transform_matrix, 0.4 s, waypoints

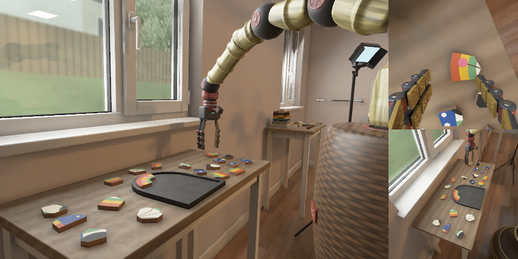R 579 -590 62, 0 1 -100, -67 -75 0, 73. Camera 296 576 289, 29 -95 -13, -96 -30 2
matrix: 0.745 -0.667 -0.001 0.579 -0.667 -0.745 0.007 -0.590 -0.006 -0.004 -1.000 0.062; gripper: 0.073

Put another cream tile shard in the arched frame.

matrix: 0.797 -0.603 -0.003 0.572 -0.603 -0.797 -0.002 -0.619 -0.001 0.004 -1.000 0.052
